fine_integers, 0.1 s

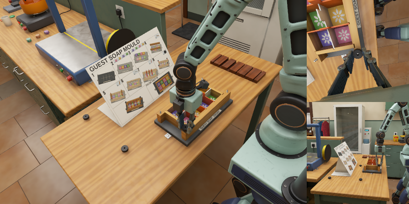R 320 108 96, 0 0 -100, -100 -7 0, 27. Base. Camera -33 522 774, 56 -44 -70, -69 -72 -10
31984,10755,9581,-22992,21341,7,2692,0,0,0

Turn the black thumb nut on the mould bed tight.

32005,10716,9582,-22943,21382,13,2318,1,-12,-3
